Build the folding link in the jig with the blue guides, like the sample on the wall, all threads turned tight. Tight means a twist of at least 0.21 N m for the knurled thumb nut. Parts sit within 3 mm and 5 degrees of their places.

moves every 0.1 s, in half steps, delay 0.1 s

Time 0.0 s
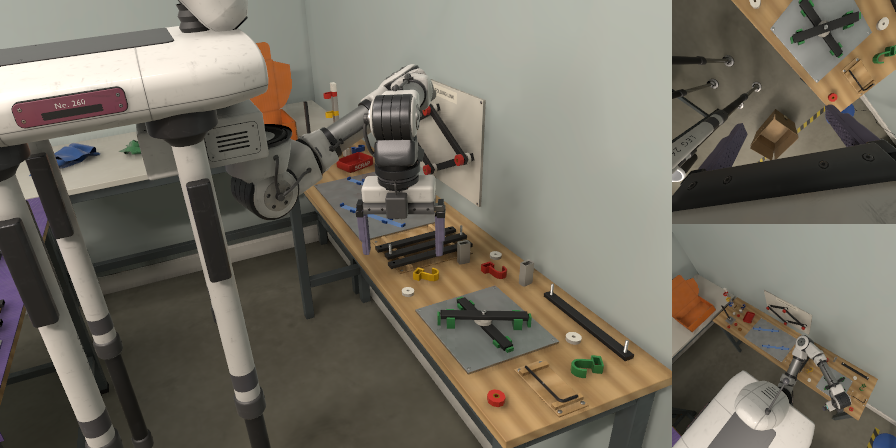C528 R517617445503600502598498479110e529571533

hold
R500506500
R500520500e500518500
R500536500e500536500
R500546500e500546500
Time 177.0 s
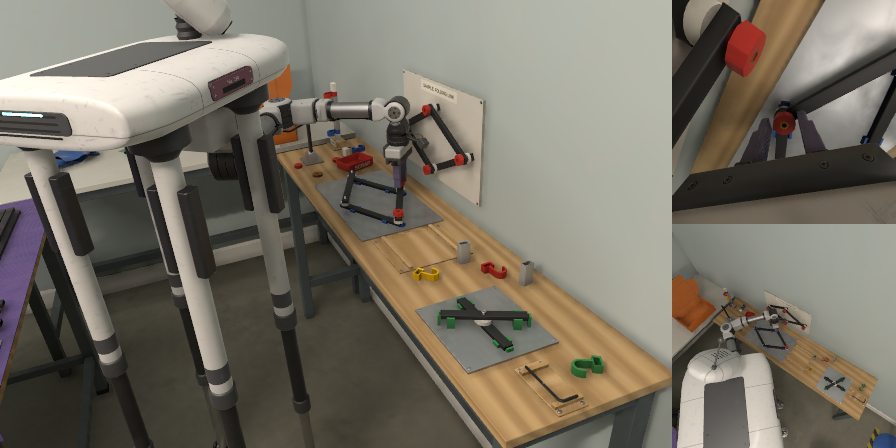C528 R534670632500600500475500403037e445612654

R500500500499436502500
R500500500499476502500
R500500500500496500500
hold
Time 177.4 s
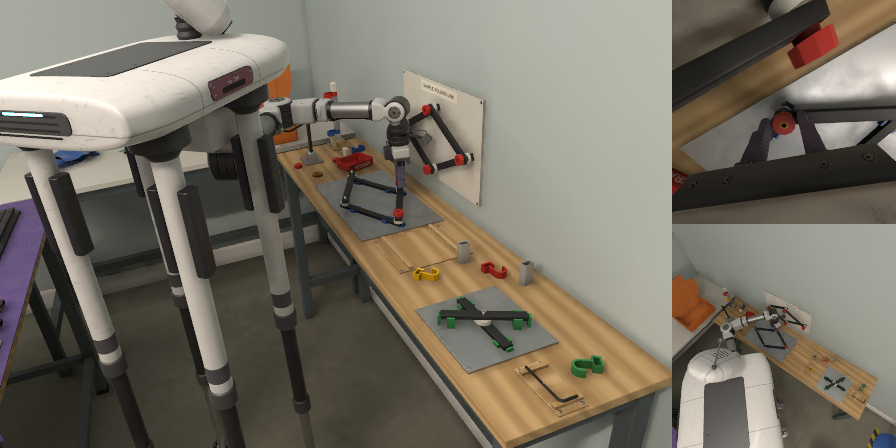C528 R534670632500600500504500400037e445612654

R500500500500500500463
hold
hold
hold
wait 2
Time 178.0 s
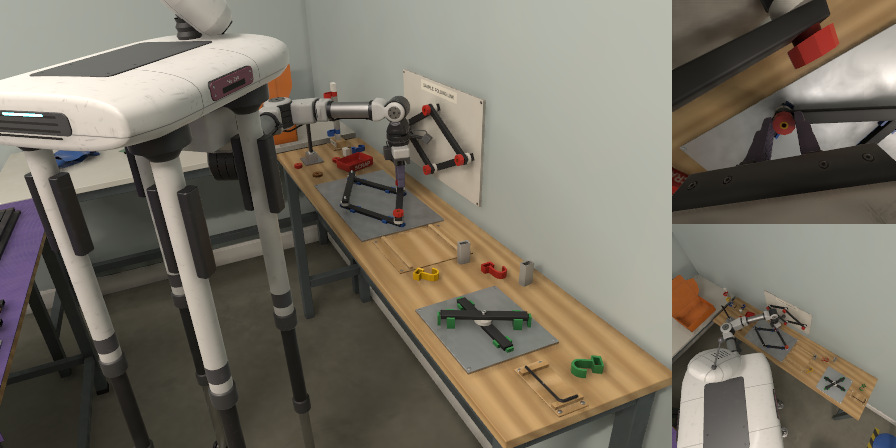C528 R534670632500600500504500400028e445612654

R500500500500508500500
R500500500501546498500
R500500500501586498500
R500500500501606498500e499506502
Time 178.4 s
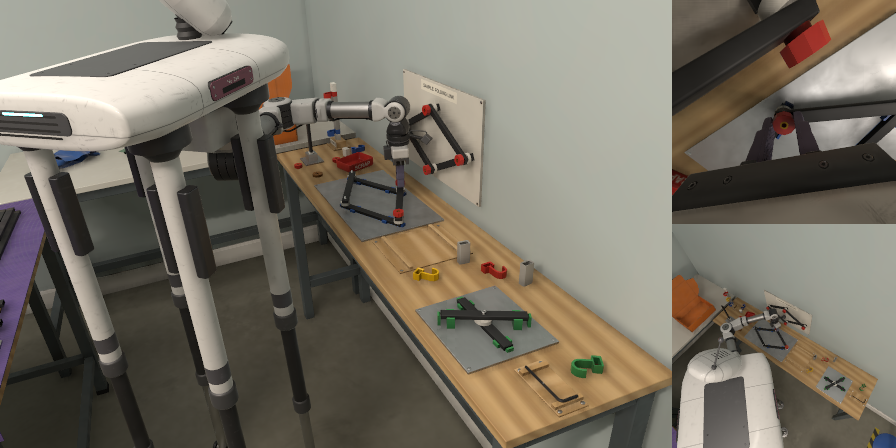C528 R534670632500600500482500402027e445612654

R500500500501610498500
R500500500501612498500
R500500500503612499500
R500500500503612499500
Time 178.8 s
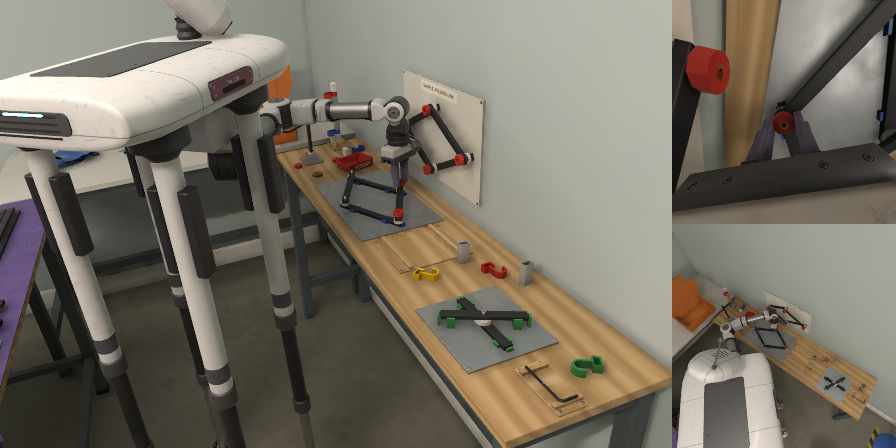C528 R534670632500600500416500446027e445612654

R502502501503612499500
R502502501503612499500
R502502501501612498500
R502502501502610496500
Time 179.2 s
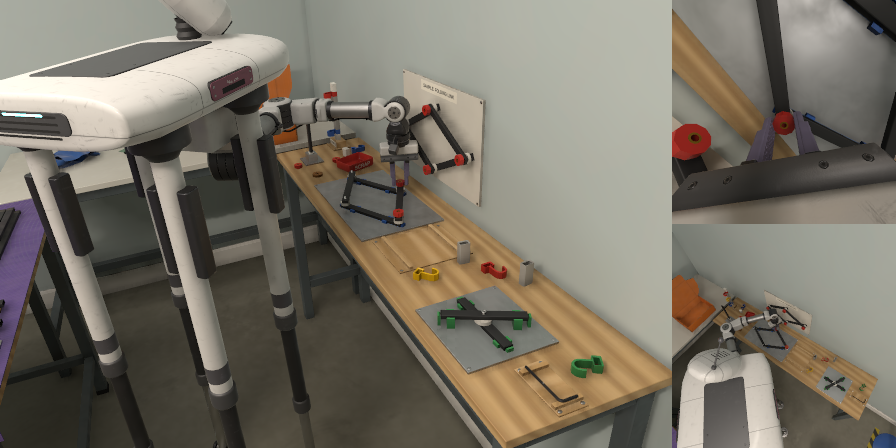C528 R533670632499600500403499524027e446612654

R502502501502610496500
R502502501500612496500e496508503
R504502502500612496500
R504502502500612496500
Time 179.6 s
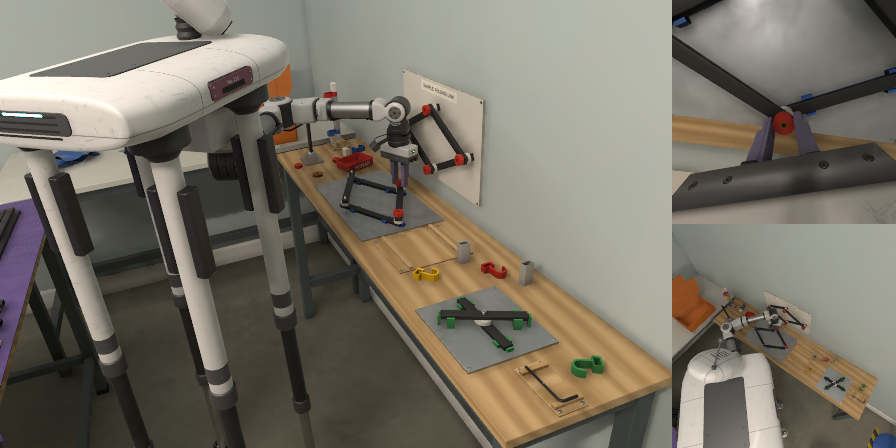C528 R533670632499600500451499587027e446612654

R503502499500604496500
R503502499499566497500
R503502499499526497500
hold
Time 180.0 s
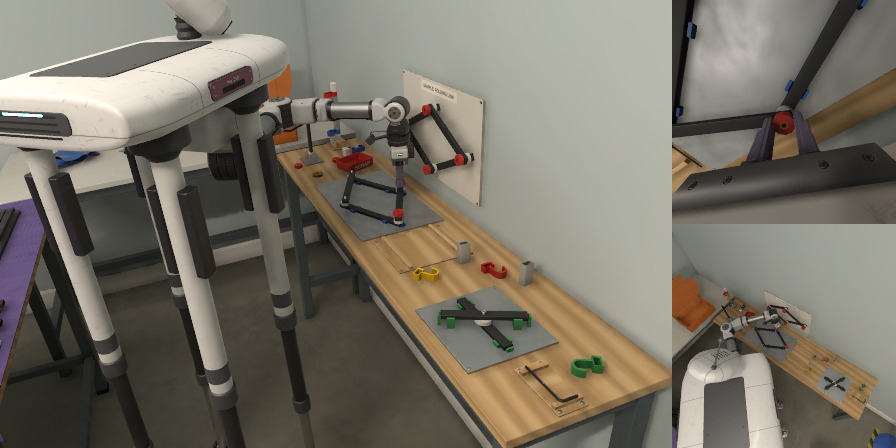C528 R533670632499600500509500600027e446612654

hold
R503502499499496497510
R503502499499486497500
R503502499498448499500
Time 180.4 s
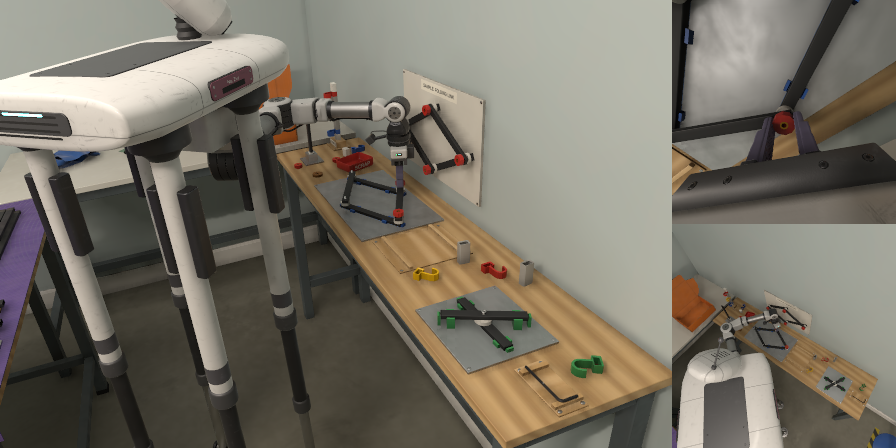C528 R533670632499600500508500600027e446612654

R503502499498410499500e499506502
R500500500498392499500
R500498500498390499500
R500498500499390502500
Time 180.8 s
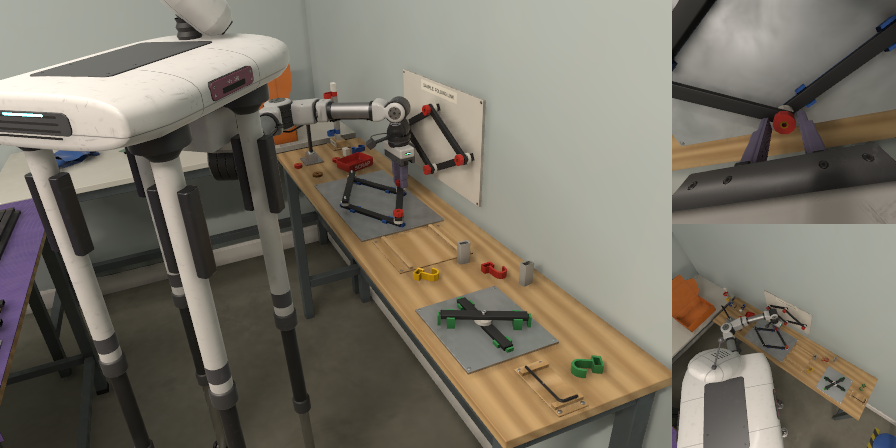C528 R534670632500600500447500585037e445612654

R500500500499390502500e502504501
R500500500499390502500
R500500500498390499500
R500500500500390500500
